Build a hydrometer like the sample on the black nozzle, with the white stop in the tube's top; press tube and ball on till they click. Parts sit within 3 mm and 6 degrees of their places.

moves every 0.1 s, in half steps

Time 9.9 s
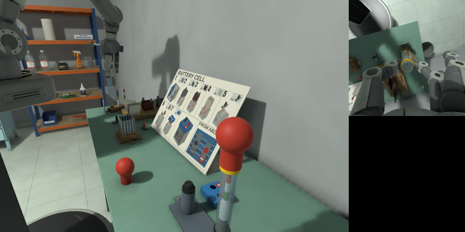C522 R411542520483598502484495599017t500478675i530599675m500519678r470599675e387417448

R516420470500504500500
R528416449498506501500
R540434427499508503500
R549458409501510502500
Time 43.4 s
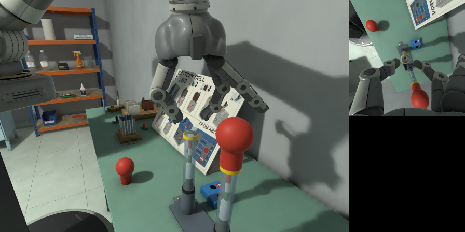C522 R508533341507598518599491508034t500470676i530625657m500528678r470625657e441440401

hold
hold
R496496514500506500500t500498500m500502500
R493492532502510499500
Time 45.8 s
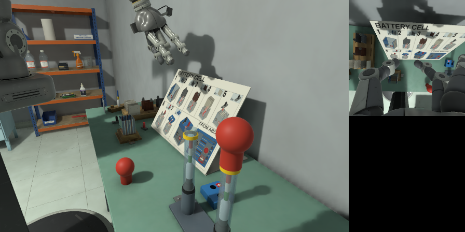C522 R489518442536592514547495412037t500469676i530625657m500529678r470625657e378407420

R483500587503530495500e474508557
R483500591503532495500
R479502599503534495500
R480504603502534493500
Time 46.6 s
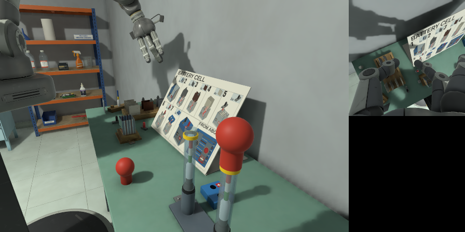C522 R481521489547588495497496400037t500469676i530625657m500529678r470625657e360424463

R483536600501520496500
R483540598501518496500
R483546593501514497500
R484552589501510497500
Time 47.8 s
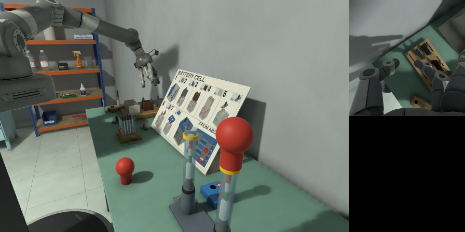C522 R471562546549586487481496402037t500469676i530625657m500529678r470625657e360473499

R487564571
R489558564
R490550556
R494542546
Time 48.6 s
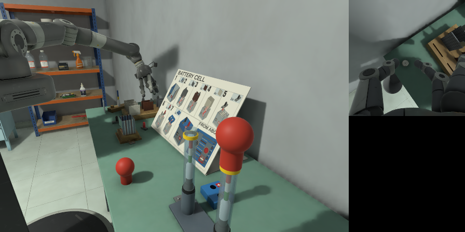C522 R467580565549586487481496402037t500469676i530625657m500529678r470625657e369494503

hold
hold
hold
hold
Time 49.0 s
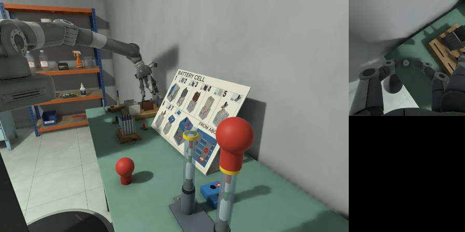C522 R467580565549586487481496402037t500469676i530625657m500529678r470625657e369495503

R500512500
R500524500
R502536499
R499542498
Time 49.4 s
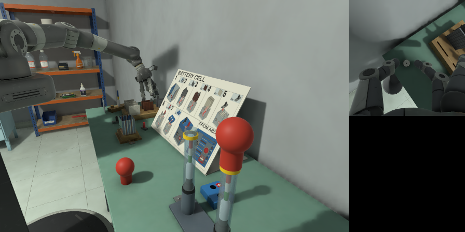C522 R467586565549586487481496402037t500469676i530625657m500529678r470625657e370498503

R499538498
R500528500
R500520500
R500512500
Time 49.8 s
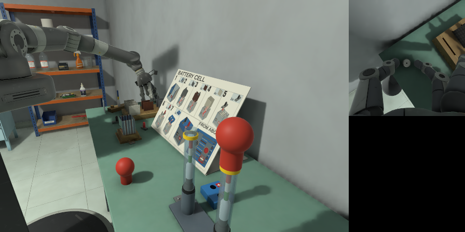C522 R467592565549586487481496402037t500469676i530625657m500529678r470625657e371502504

hold
R501502497
hold
R500500500
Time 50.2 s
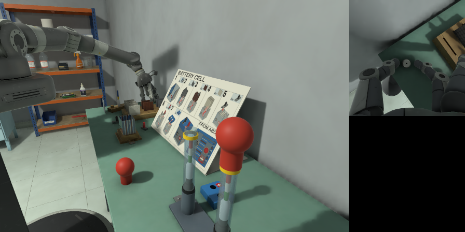C522 R467592565549586488481496402037t500469676i530625657m500529678r470625657e371502504

Rt500504500m500496500
Rt500505500m500495500
Rt500505500m500495500
Rt500505500m500495500
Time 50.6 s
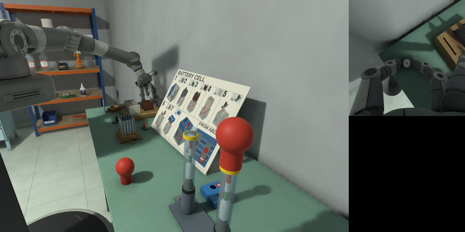C522 R467592565549586488481496402028t500473676i530625657m500525678r470625657e371502504

Rt500505500m500495500
Rt500505500m500495500
Rt500505500m500495500
Rt500505500m500495500
Rt500501499m500497499
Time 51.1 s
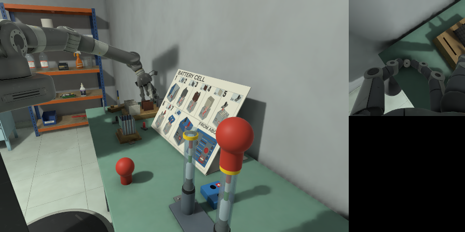C522 R467592565549586488481496402018t500478676i530625657m500520679r470625657e371502504

Rt500504498i500496503m500492497r500497503
Rt500508496i500493506m500486494r500493506
Rt500509496i500493506m500486494r500493506
R500498500t500510497i500492506m500486495r500492506
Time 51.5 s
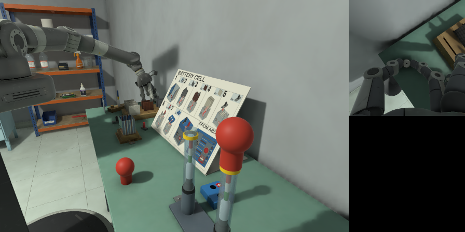C522 R467592565549586488481496402016t500479675i530620661m500518678r470620661e371502504

R500490500t500509497i500492506r500492506
R500482500i500492506r500492506
R500472500i500492505r500492505
R500468500i500492505r500492505
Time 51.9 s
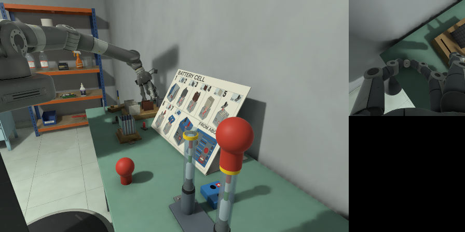C522 R467590565549586488481496402016t500479675i530611668m500518678r470611668e370500504

R500468500i500493504r500493504
R500474500i500493504r500493504
R500482500
R499490498i500496502r500495502
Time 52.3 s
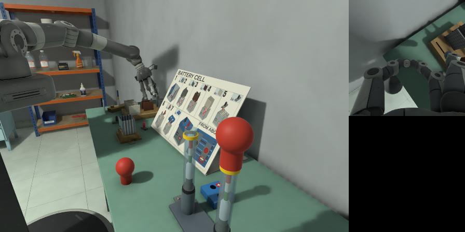C522 R467583565549586488481497402016t500479675i530601674m500518678r470601674e370496503

R500494500
Ri500497501r500497501
Rr500496501
Ri500497501
R499498498
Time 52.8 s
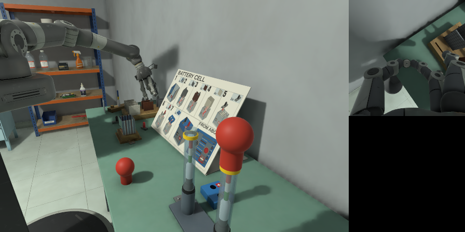C522 R467582565549586488481496402016t500479675i530597676m500518678r470595676e370496503

R502486493
R502472487500502500500
R504452478
R505434469
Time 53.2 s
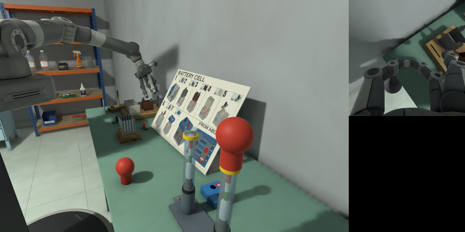C522 R468576563549586487481497402016t500479675i530595676m500518678r470594676e367491503

R507414462500502500500
R509402455
R510398451498504501500
R510398446498504501500
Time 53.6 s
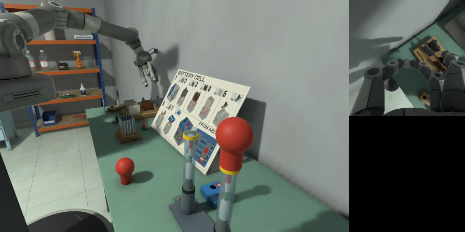C522 R469555553548586487479497402015t500479675i530595676m500518678r470594676e362475499

R512400439498504501500
R514406431498504501500
R515418420500506500500
R518428410
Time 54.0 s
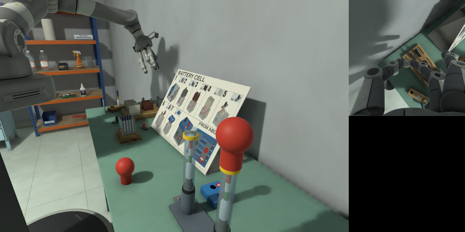C522 R472535538548587486477497403015t500479675i530595676m500518678r470594676e358459493

R519440402498506501500
R519456395498508501500
R522472390497508499500
R521482386497506499500
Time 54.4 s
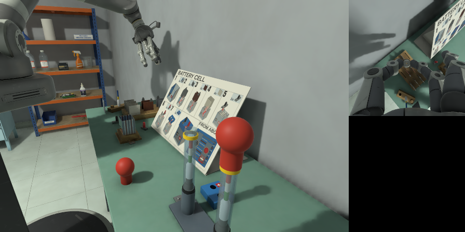C522 R476525514547587484472497404015t500479675i530595676m500518678r470594676e356446485

R520490385498506501500
R523496386498506501500
R523500386498506501500
R521500386500508500500
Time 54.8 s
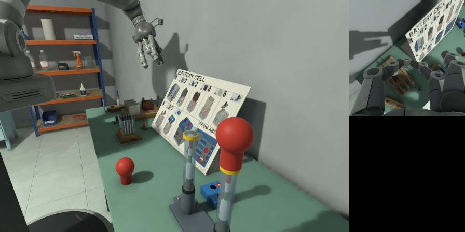C522 R481524492546587482469497405015t500479675i530595676m500518678r470594676e357438478

R520500385499508498500
R520500385497506499500
R521500386498506501500
R523500386500508500500
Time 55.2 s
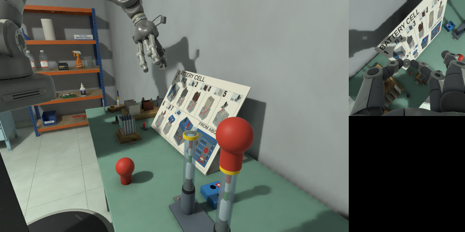C522 R486524463545587479464497407015t500479675i530595676m500518678r470594676e362430471

R523500386500506500500
R521498386498506501500
R520498385497506499500e540470460
R520500385499506498500
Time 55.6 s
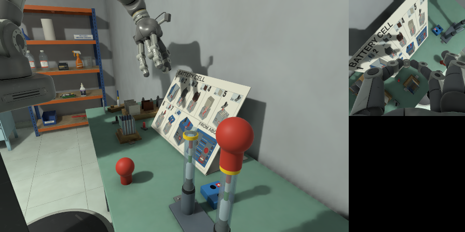C522 R491524437545587477460496408015t500479675i530595676m500518678r470594676e370423462

R520500385500508500500
R523500386500508500500
R521500386500506500500
R520500385499506498500
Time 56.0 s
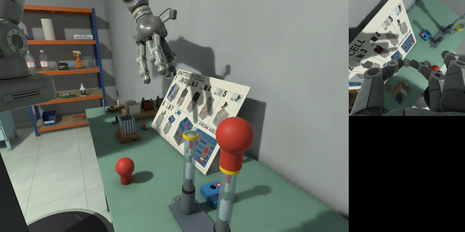C522 R495524411543587476456497410015t500479675i530595676m500518678r470594676e381418451

R520500385497506499500
R521500388498506501500
R523502388500506500500e556500464
R521504386499506498500e562512483
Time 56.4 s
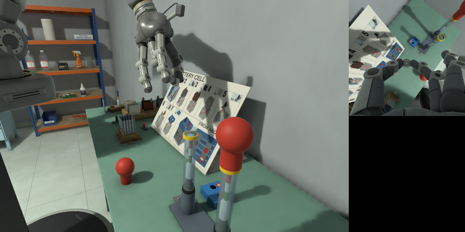C522 R500524385542587473452497412015t500479675i530595676m500518678r470594676e394416441

R519508393499506498500e567520493
R519512400500506500500e570522488
R519514406500506500500e562518470
R516516411e551510457
